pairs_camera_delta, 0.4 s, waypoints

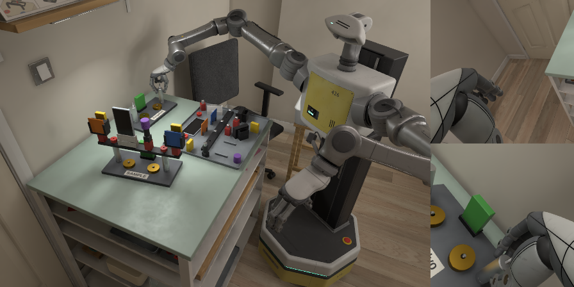R -292 -283 1645, 1 79 62, -99 -8 12, 24, tips 15 30 134, 26 69 135, 7 70 136, -11 44 71. L 197 181 813, 0 79 61, 86 -31 40, 104, tips 9 10 133, 25 -112 135, 6 -113 135, -11 -113 131. Base. Camera 872, 0 -79 -61

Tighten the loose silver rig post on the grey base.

R: position x=-2 y=-3 z=+1 rotation rx=-0.5 ry=-6.0 rz=-3.6 grip=-20 thumb thumb_x=+2 thumb_y=+19 thumb_z=-6 index index_x=-1 index_y=-9 index_z=-3 middle middle_x=-1 middle_y=-11 middle_z=-4 ring ring_x=+0 ring_y=+0 ring_z=-2 | L: position x=+0 y=+0 z=+0 rotation rx=+0.0 ry=+0.0 rz=+0.0 | base forward=+0 left=+0 turn_left=+0.0
